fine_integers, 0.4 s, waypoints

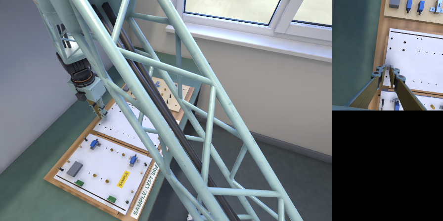R 407 756 70, 0 0 -100, 0 -100 0, 15. Camera 51 239 750, 59 24 -78, 38 -93 0
40683,75572,6996,-31384,27,-23,1501

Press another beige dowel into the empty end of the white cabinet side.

40662,75557,8433,-31416,-3,-1,1505
